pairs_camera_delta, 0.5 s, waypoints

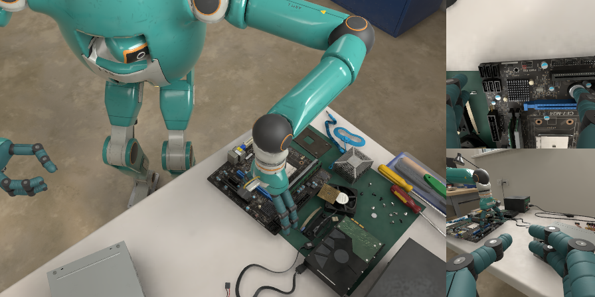R -345 51 784, 94 31 -13, -32 75 -58, 20, tips 0 -19 146, 12 18 146, -12 18 147. L 98 126 919, 4 66 75, -62 -57 53, 126, tips 0 76 145, 12 -74 146, -12 -74 146. Camera 835, 0 -61 -79

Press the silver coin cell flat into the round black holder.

R: position x=+0 y=+0 z=+0 grip=+1 thumb thumb_x=+0 thumb_y=+0 thumb_z=+0 index index_x=+0 index_y=+0 index_z=+0 middle middle_x=+0 middle_y=+0 middle_z=+0 | L: position x=-1 y=+0 z=+0 rotation rx=-0.2 ry=+0.2 rz=-0.2 grip=-1 thumb thumb_x=+0 thumb_y=-2 thumb_z=+1 index index_x=+0 index_y=+0 index_z=+0 middle middle_x=+0 middle_y=+0 middle_z=+0
